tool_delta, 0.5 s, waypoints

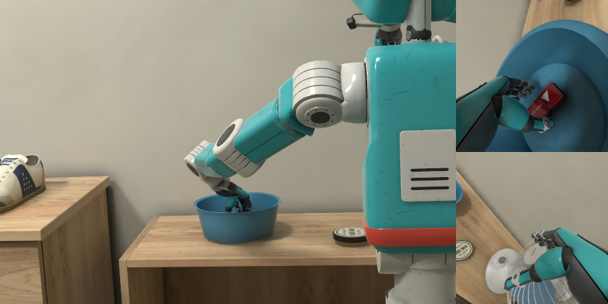R 289 109 1450, 0 100 0, 11 0 99, 63, tips 10 -8 81, 14 69 82, 3 70 83, -8 70 80, -19 69 68. L 2 420 1552, 0 100 0, -75 0 -67, 48, tips 10 -2 82, 14 -60 83, 3 -60 83, -8 -60 80, -19 -61 71. Camera 451, -1 17 99, 100 5 0

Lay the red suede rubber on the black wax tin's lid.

R500500500500500500500 L499499514501500499477t500488499i500507500m500505500r500502500l500502501
